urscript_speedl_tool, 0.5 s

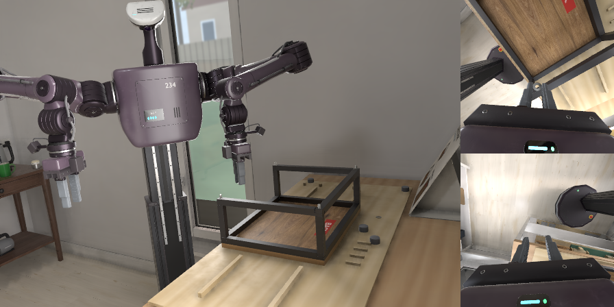R -442 288 961, 0 100 -1, 21 1 98, 34. L -1 337 1177, 0 100 0, 36 0 -93, 17. Base. Camera 564, -2 21 98, 100 9 0

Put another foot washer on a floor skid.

speedl(in_tool([0.002, -0.006, 0.003, 0.00, 0.00, 0.00]), a=5) # right
rq_move(177) # right
speedl(in_tool([-0.005, 0.004, 0.000, 0.00, 0.00, 0.00]), a=5) # left
rq_move(219) # left
set_base([0.000, 0.000, -0.001])
